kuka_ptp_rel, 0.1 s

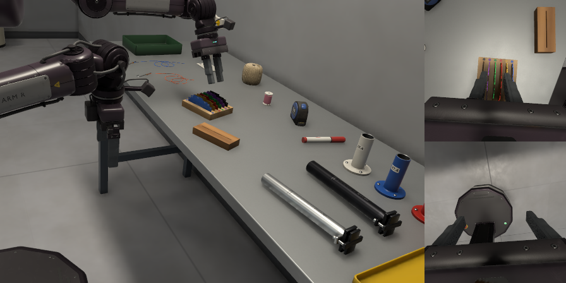R joints -27 11 -22 129 -2 -100 27, 281 -124 31, 0 0 -100, 0 -100 0, 110. L joints 50 2 2 44 -79 -66 8, 653 97 105, 16 -39 -91, -93 -36 0, 29. Torso joints 771. Camera 113 -903 488, 43 77 -46, 90 -42 13

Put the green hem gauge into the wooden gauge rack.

L: PTP_REL {A1 0.08, A2 -0.03, A3 -0.03, A4 -0.05, A5 0.00, A6 -0.01, A7 0.05}
L: GRIP(45.3)
